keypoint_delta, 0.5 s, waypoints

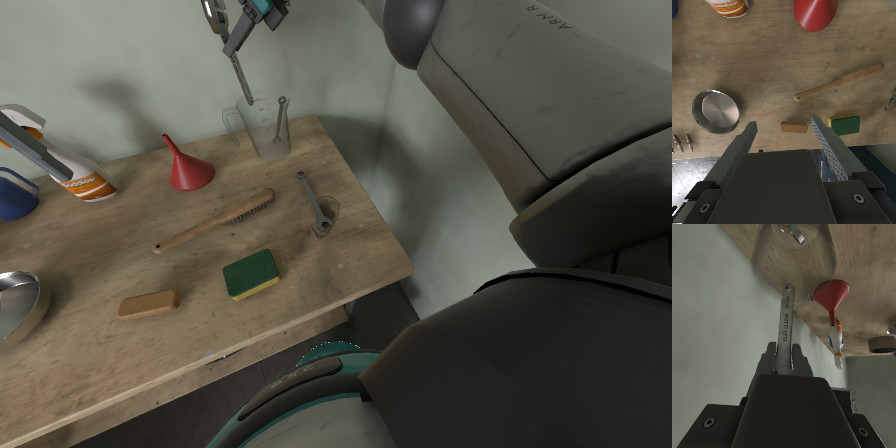R -212 181 560, -74 65 17, -22 0 -98, 23. L -395 200 197, 0 100 0, 92 0 39, 80. Camera 434, 0 83 55, 100 0 0

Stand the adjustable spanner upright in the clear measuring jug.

R501601499495499479505499523 L500500500
